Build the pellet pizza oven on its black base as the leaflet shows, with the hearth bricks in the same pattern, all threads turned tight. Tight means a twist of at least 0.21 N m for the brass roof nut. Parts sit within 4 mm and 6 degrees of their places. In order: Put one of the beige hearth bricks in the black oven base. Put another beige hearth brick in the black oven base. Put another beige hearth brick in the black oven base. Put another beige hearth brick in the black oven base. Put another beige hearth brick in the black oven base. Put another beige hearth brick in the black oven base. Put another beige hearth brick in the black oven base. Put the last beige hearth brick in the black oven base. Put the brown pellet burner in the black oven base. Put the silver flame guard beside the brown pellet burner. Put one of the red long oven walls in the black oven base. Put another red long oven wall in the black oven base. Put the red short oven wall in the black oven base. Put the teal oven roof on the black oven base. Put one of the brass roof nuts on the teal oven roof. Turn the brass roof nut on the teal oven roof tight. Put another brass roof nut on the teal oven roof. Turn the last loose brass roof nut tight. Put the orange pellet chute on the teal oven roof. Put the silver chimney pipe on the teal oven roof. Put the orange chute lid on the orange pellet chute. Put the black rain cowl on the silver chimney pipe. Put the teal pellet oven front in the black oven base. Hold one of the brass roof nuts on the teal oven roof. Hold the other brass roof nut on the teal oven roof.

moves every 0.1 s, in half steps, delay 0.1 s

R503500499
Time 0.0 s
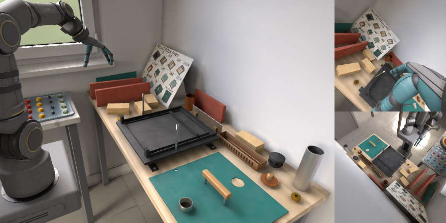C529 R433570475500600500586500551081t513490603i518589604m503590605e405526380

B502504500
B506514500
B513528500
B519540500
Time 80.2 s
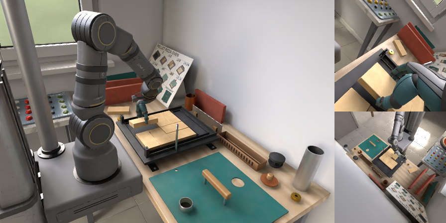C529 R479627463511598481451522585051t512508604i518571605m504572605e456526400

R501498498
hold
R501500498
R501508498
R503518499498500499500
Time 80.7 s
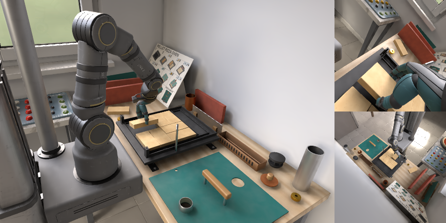C529 R479628463511597481451522584051t512508604i518571605m504572605e457526400

R504522502
R505522502
R505520502
R504518500
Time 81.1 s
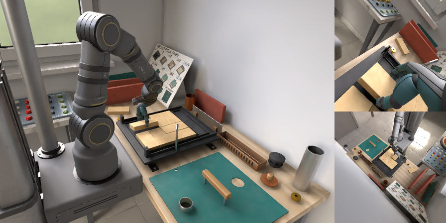C529 R479631463512597480451523584051t512508604i518571605m504572605e459527402

R505514498
R505508494
R505504494
R504504495
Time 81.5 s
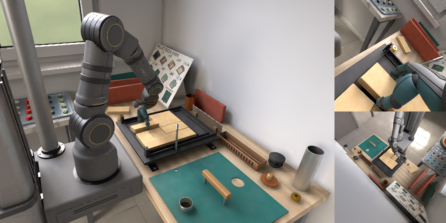C529 R480634462512597480451523584051t512508604i518571605m504572605e461528403

R503502497
hold
hold
hold
R501500498t501513499i500492500m500495500
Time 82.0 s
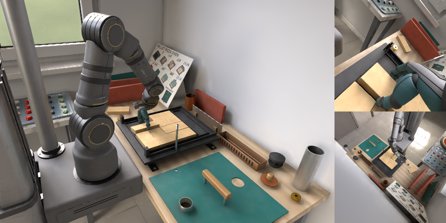C529 R480634462512597480451523584051t512508604i518571605m504572605e461528404

Rt500501500i500500501m500499500
Rt500499500i500501500m500501500
Rt500499500i500502500m500502500
Rt500499500m500503500
Rt500498500i500503500m500503500
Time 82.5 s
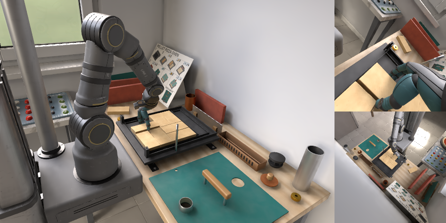C529 R480634462512597480451523584056t512505604i518573606m504574605e461528403

Rt500496500m500503500
Rt500497500m500501500
R500490500t501499500
R500472500
R488460517502504501500
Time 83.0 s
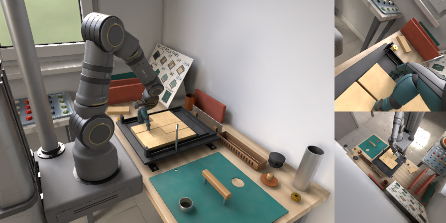C529 R480633462512597480451523584061t513502604i518576606m503576605e460527403

R471458546506510501500
R448468577510516502500t500495500i500505500m500504500
R431478601512520503500
R421488613513522506500m500504500
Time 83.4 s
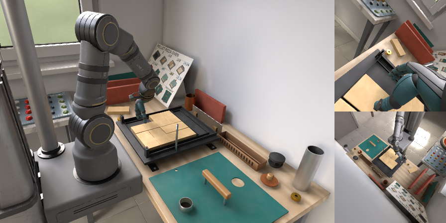C529 R475628469510598482456520587066t513500604i518578606m503578606e458527402

R416494620513522506500t500499500
R415498622513524506500e501518557
R415498622515524505500e493522565
R415500622515524505500
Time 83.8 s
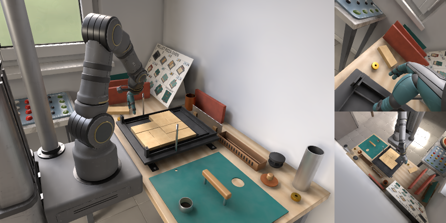C529 R460627490506599488468513594070t513498604i518581606m503581605e458529411

R415502622515524505500
R416512620515522505500
R418526614514522504500
R431542594514520504500
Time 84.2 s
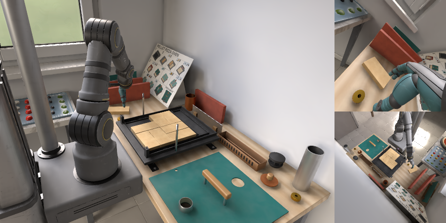C529 R446629510502600495480506598070t513498604i518581606m503581605e454534423

R452556568512518503500
R473554541510514502500
R489538519
hold
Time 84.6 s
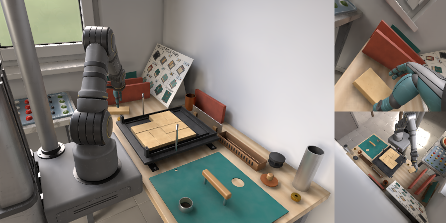C529 R439637519500600500488500599070t513498604i518581606m503581605e449540432

hold
hold
hold
R503512499
R503522499
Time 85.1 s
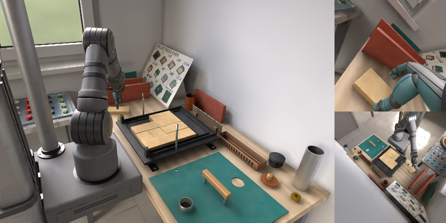C529 R439638519500600500488500599070t513498604i518581606m503581605e448541433

R502532501
R502534501
R500532500
R501526498t500503500i500498500m500498500
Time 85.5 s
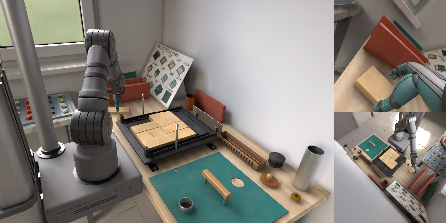C529 R439642519500600500488500599070t513498604i518581606m503581605e449543435

R503518499t500505500i500496500m500495500
R503510499t500505500
Rt500505500i500496500m500495500
Rt500505500i500496500m500495500
